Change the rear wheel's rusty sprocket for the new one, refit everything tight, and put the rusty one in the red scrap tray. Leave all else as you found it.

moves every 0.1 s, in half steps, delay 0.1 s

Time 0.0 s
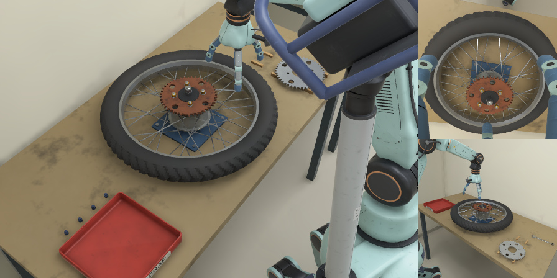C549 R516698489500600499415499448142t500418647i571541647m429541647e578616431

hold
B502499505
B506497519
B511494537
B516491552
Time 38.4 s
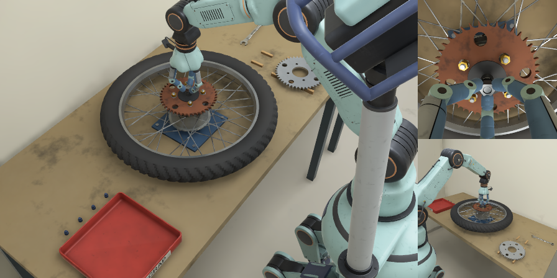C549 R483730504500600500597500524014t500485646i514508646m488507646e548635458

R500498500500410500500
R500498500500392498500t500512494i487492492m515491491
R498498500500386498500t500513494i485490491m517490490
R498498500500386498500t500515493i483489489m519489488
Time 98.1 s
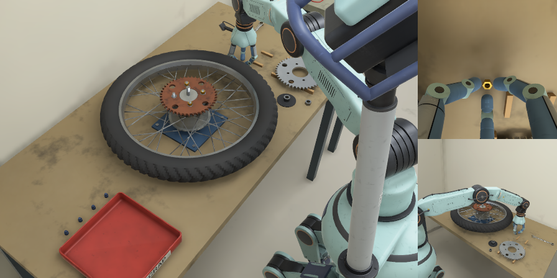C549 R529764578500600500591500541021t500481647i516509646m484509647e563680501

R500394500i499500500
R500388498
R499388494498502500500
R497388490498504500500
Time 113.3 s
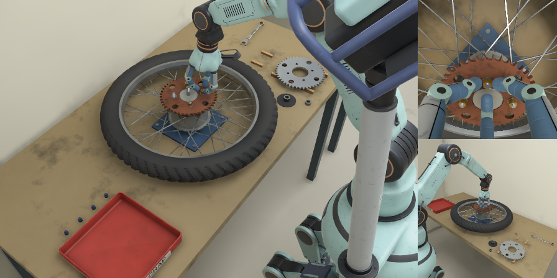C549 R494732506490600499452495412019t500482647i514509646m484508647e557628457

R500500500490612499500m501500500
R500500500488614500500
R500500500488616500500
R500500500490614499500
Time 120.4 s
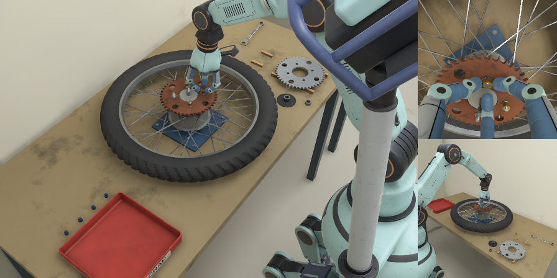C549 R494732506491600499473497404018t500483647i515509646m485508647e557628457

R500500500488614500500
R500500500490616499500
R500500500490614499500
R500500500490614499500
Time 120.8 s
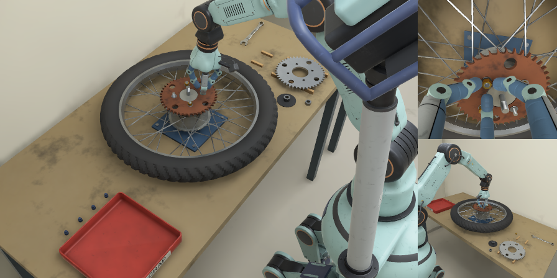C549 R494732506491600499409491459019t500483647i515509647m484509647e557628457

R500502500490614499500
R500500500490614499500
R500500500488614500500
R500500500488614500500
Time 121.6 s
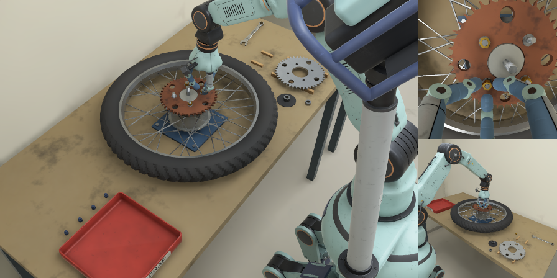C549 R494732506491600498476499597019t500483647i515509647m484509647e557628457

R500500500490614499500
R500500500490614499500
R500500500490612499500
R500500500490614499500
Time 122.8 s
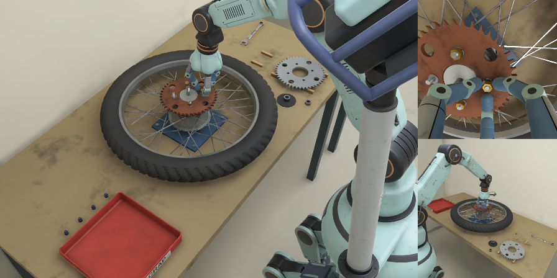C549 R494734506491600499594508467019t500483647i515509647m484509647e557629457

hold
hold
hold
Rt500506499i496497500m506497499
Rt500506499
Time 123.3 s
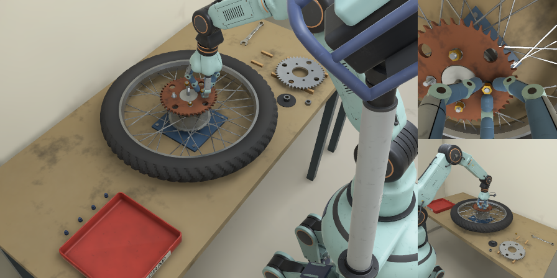C549 R494735506491600499594509467019t500483647i515509646m484509647e557629458

Rt500505500i496497500
Rt500499500i496497500m504498500
Rt500502499i497498499m503499499
Rt500506497i494496496m506496496
Rt500509496i491495494m509495494
hold
R500500500502474500500
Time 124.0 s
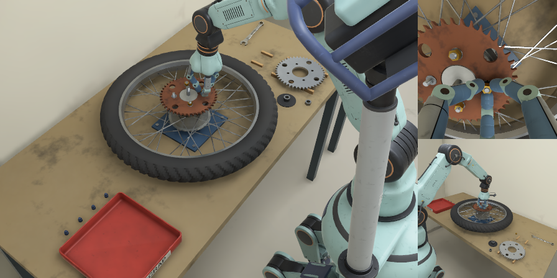C549 R494735506491600499594508467009t500487646i511506646m490506646e557629458

R500500500506428501500
R500500500510396501500
R500500500512386500500
R500500500510384501500
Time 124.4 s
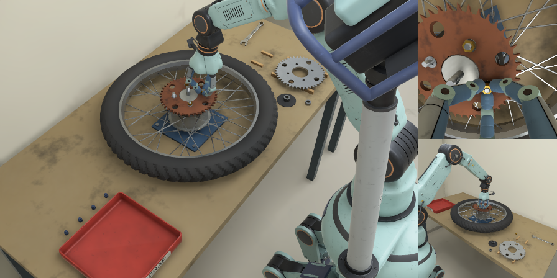C549 R494735506491600499599510513009t500487646i510506646m490506646e557629458

R500500500510386501500
R500500500510384501500
R500500500510386501500
R500500500510386501500
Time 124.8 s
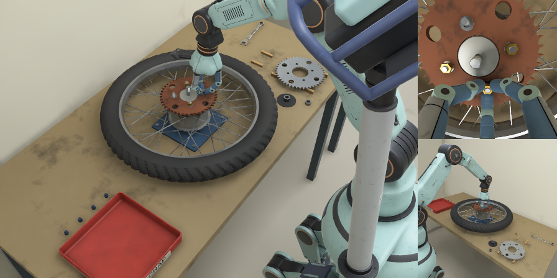C549 R494735506491600499553506584009t500488646i511507646m490506646e557629458

R500500500510386501500
R500500500510384501500
R500500500512384500500
R500500500512384500500
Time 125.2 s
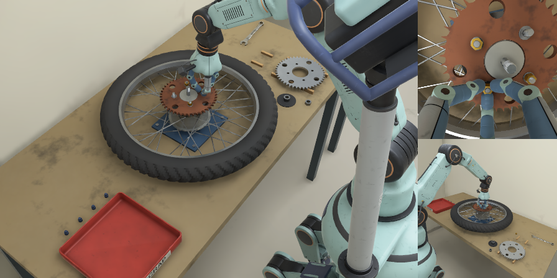C549 R494735506491600498470499595008t500488646i511507646m490506646e557629458

R500500500510386501500
R500500500510386501500t500506497i492493495m509495495
R500500500510384501500
R500500500510386501500
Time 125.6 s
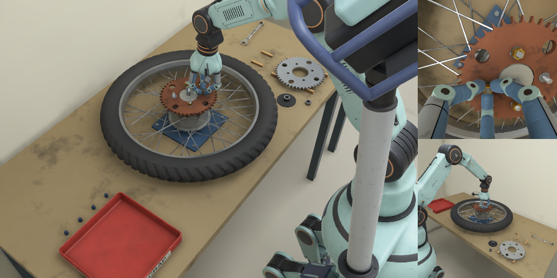C549 R494735506490600499408492538008t500488646i511507646m489506646e557629458

R500500500510386501500
R500500498512386500500
R500500498512386500500
R500500500510386501500
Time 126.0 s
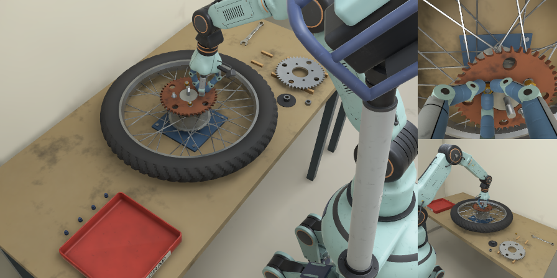C549 R494735506490600499412491454008t500488646i511507646m489506646e557629458

R500500500510386501500
R500500500510386501500
R500500500510386501500
R500500500508410501500
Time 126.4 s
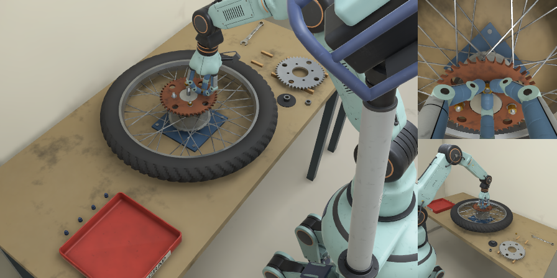C549 R494735506490600499478497402008t500488646i510506646m489506646e557629458

R500500500504458499500
R500500500502490500500
hold
hold
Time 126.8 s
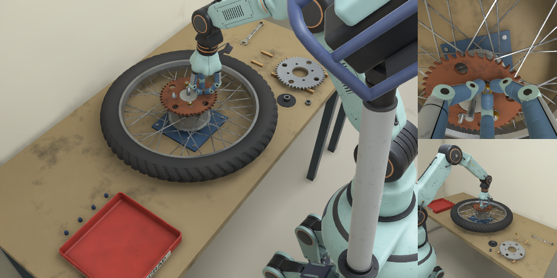C549 R494735506491600499519500402008t500488646i510506646m489506646e556629458

Rt500503499i496497498m505497498
R500496500t500501500i499500500m501500500
R502488500t500498500i502501500m498501500
R500480500500508500500t500497500i503502500m497502500
R500484500496548501500m498501499
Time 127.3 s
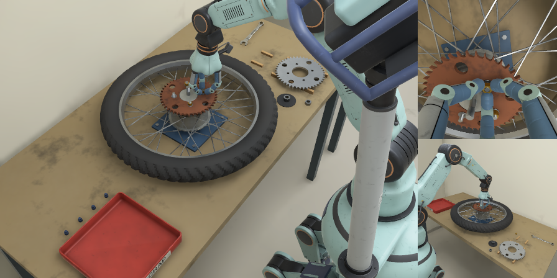C549 R494734506491600499519501402011t500486647i511507647m488507647e557629458

R500496500492590499500t500498500m498501500
R500500500490610499500t500498500i502501500m498501500
R500500500488614500500
R500500500488614500500
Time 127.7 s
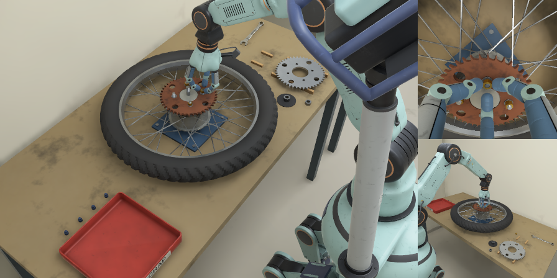C549 R494732506491600499463496407016t500484646i514509646m486508646e558628457

R500500500490614499500
R500500500490614499500
R500500500490612499500
R500500500490614499500
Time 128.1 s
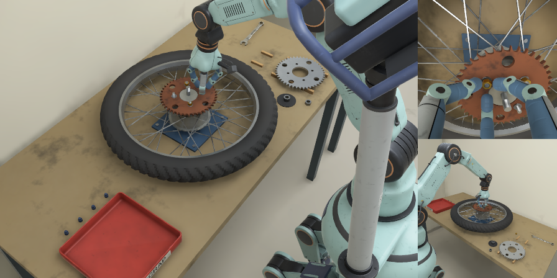C549 R494732506491600499405491469019t500483646i515509646m485508646e558628457

R500500500490616499500
R500500500490614499500
R500500500490614501500
R500500500488616502500
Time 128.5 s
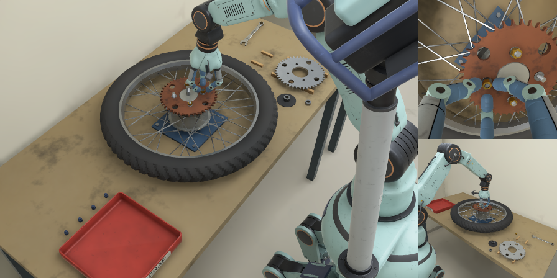C549 R494732506491600499415493553019t500483646i515509646m485508646e557628457

R500500500488614500500
R500500500490614499500
R500500500490614499500
R500500500490614499500
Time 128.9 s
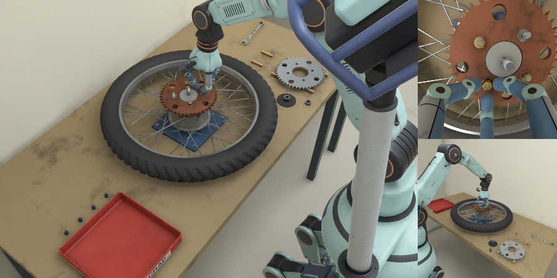C549 R494732506491600499486500599019t500483646i515509646m485508646e558628457

R500500500490614499500
R500500500490614499500
R500498500490614499500
R500500500490614499500
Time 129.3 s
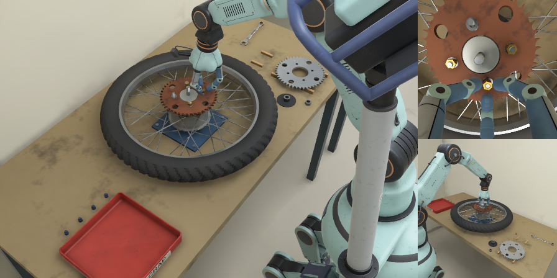C549 R494732506491600499567507574019t500483646i515509646m485508646e557628457

R500500500490612501500
R500500500490614499500
R500500500490606499500
R500508500494566501500
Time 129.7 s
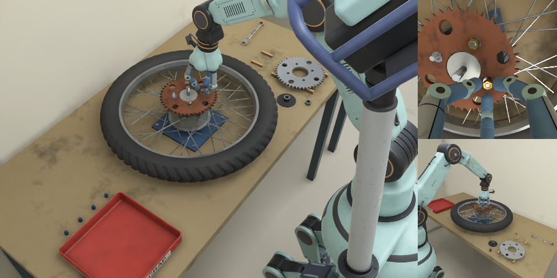C549 R494732506491600499600509496019t500483646i515509646m485508646e558628457

R500516500498524500500
R500514500
R500510500
hold
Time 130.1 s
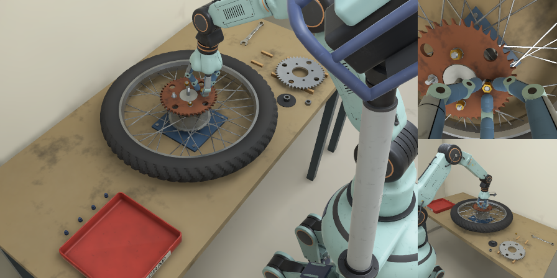C549 R494734506491600499594508467019t500483646i515509646m485508646e557629458

hold
hold
Rt500504500i496498500m504498500
hold
Rt500504500i496497500m504498500
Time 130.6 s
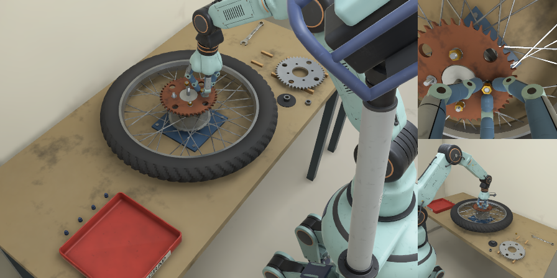C549 R494735506490600499594509467015t500485646i513508646m486508647e557629458

Ri496497500m504498500
Rt500499500i496497500m504498500
Rt500502499i498498499m503499499
Rt500506497i494496496m506497496
Rt500509496i491495494m509495494
R498500500502476500500
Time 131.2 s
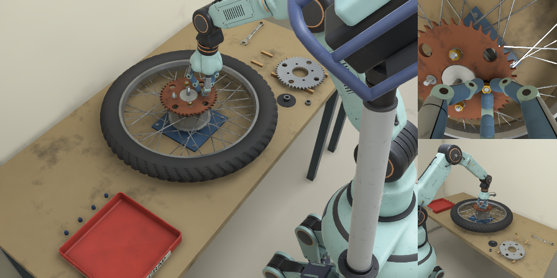C549 R494735506490600499594509467010t500486646i511506647m489506647e557629458

R500500500506432499500
R500500500510402501500
R500498500510392501500
R500498500510392501500i492494495
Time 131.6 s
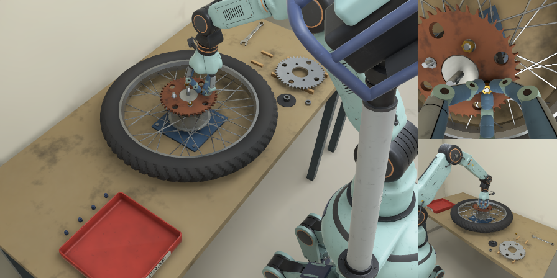C549 R494735506491600499599509510009t500487646i510506646m489506646e557629458

R500500500510392501500
R500498498510392501500
R500498498510392501500
R500500500508392501500
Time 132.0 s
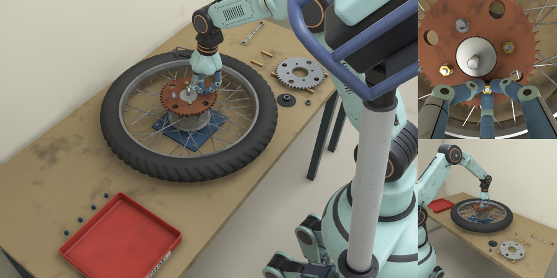C549 R494735506491600499560506580009t500487646i510507646m490506646e557629458

R500500500508392501500
R500498500510392501500
R500498498510392501500
R500500498510392501500
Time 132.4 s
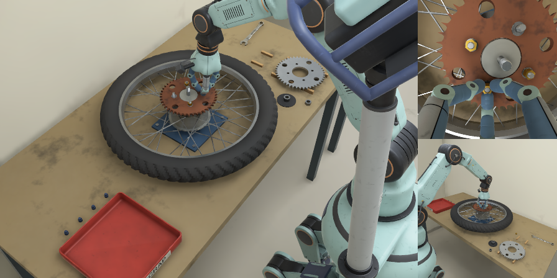C549 R494735506490600499482500598009t500488646i510507646m490506646e557629458

R500500500510392501500
R500498500510392501500
R500498500510390501500
R500498500510392501500
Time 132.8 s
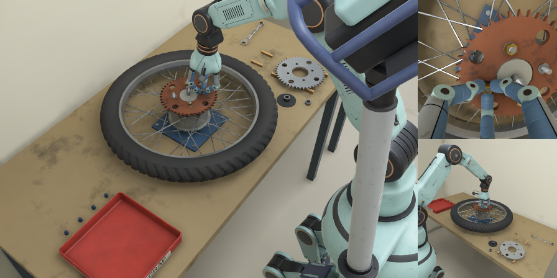C549 R494735506490600499416493553009t500488646i510507646m489506646e557629458

R500500500510392501500
R500500500510392501500
R500498500510392501500
R500498498510392501500
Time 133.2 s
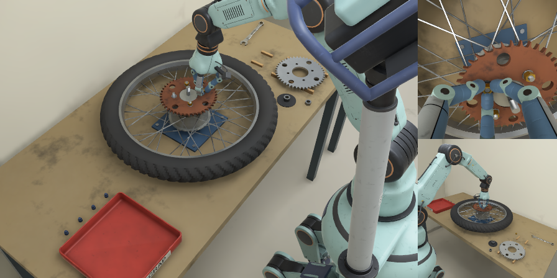C549 R494735506491600499404490474009t500488646i510507646m489506646e557629458

R500498498510392501500t500505498i491493494
R500500500510392501500
R500500500510392501500
R500498500510392501500
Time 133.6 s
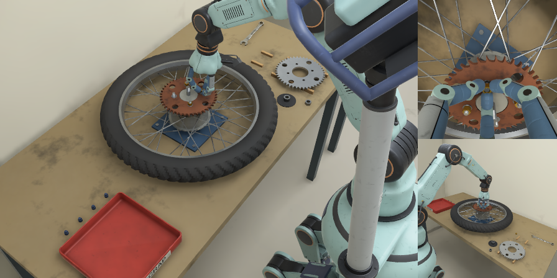C549 R494735506491600499454494411009t500487646i510506646m489506646e557629458

R500500500510394501500
R500498500508418501500
R500496500504460501500
R500494500
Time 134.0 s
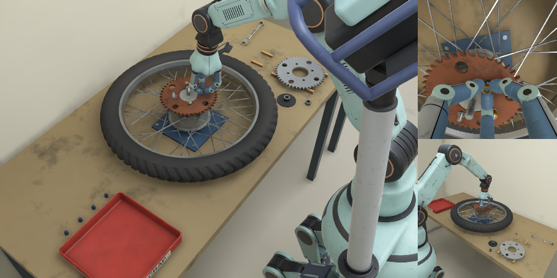C549 R494734506491600499526501403009t500487646i510506646m489506646e557629458

R500494500
R500492500i492495495
R500488500
R500488500
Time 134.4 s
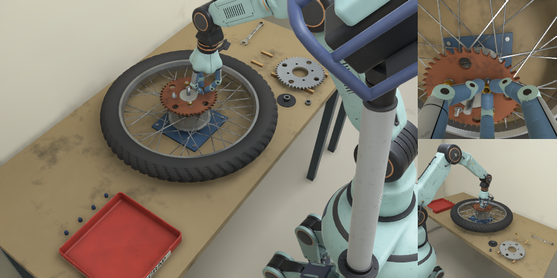C549 R494733506490600499531502405009t500487646i510506646m489506646e557628457

R500490500
R500494500
hold
hold
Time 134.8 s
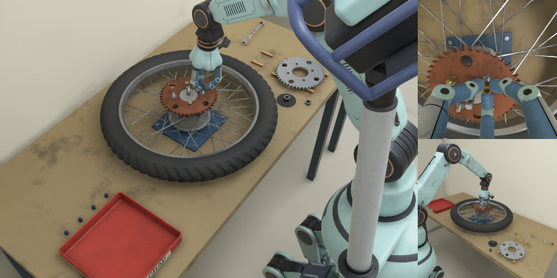C549 R494731506490600499531502405009t500487646i510506646m489506646e558628457

R519494522500510498500
R540488545498522498500
R557488563498534498500
R566490572497542496500
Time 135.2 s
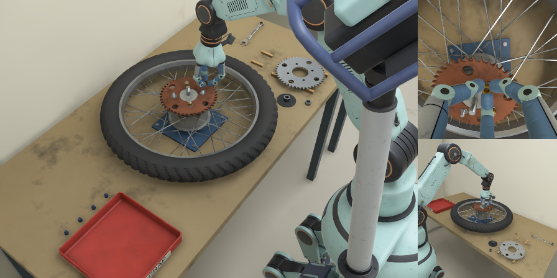C549 R498729511491600499523501403009t500487646i510506646m489506646e560628458

R571490579497544496500t500507497i492495496
R571490581497544496500
R573492581497546496500
R573492579497546496500
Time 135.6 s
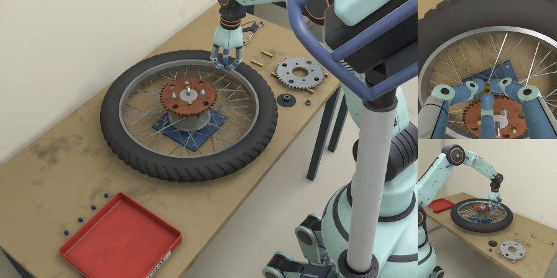C549 R513727528493600499490498400009t500487646i510506646m489506646e564629465

R573494581499544494500
R569502580499542496500
R564528574499542496500
R559554565499540496500
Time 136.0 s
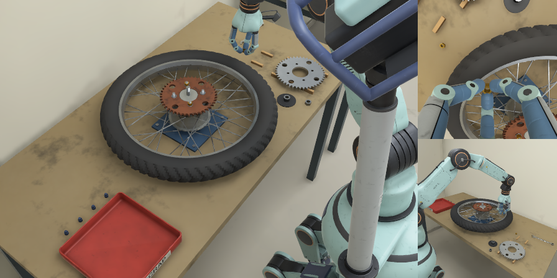C549 R528726546495600499457497410009t500487646i510506646m489506646e568634474

R545578551501536496500
R533592538501532496500
R524592529501530496500
R521586525502528498500
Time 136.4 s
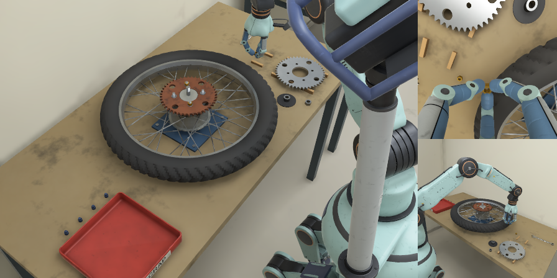C549 R539742558498600499434498425009t500487646i510506646m489506646e569644485

R519578522502522498500
R516568518502514498500
R509558511500508500500
R505548505
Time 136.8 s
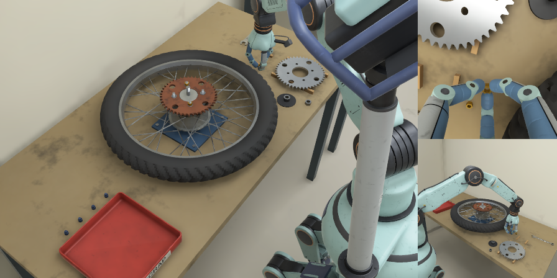C549 R543759563500600500422500437009t500487646i510506646m489506646e568654492

R502536502
R500524500502500500500
hold
R500504500
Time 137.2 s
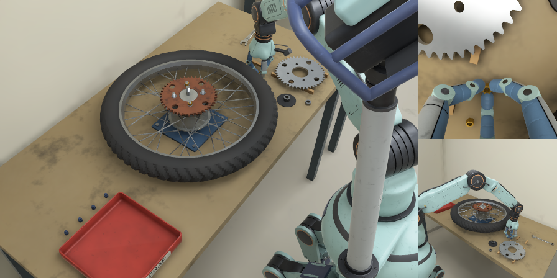C549 R544768564500600500421500439009t500487646i510506646m489506646e568658494

Ri491495495m508494495
R500502500
Rt500505498i493496497m506495497
Rt500502499i498499499m502499499
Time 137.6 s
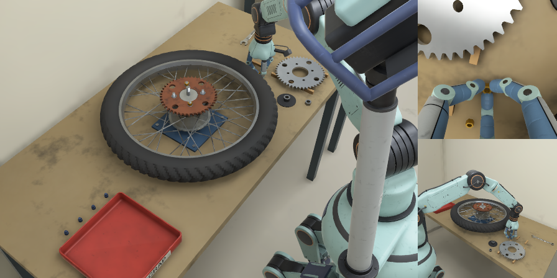C549 R544768564500600500421500439008t500487646i510506646m489506646e568658494

Rt500499500i501500500m499501500
Rt500497500i503502500m497502500
Rt500496500i504502500m497502500
hold
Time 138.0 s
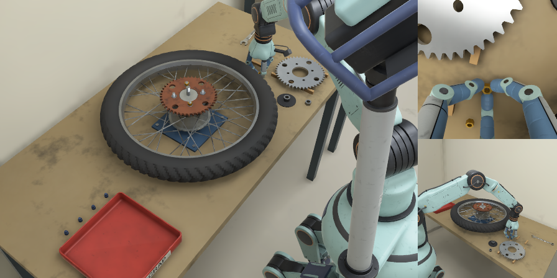C549 R544768564500600500421500439012t500486646i512507646m488507646e568658494

hold
Rt500498500m498501500
R500496500m498502500
R498472498t500498501i502501501
R496442497
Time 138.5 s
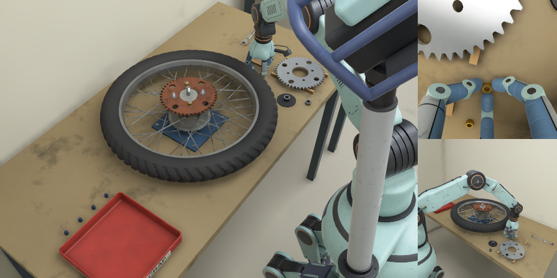C549 R544768564500600500421500439017t500483646i514508646m486508646e568658494

R493416491500498500500
R488398485500496500500m500500501
R486388484
R486388484
